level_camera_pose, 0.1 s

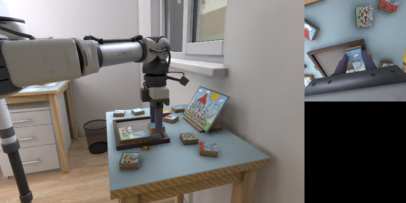R 9 220 511, 0 100 0, 26 0 -97, 44. Base. Camera 1013, 0 28 96, 100 2 0
R502555378500600500526500403044 B500500500

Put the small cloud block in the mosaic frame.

R502556378500600500526500403034
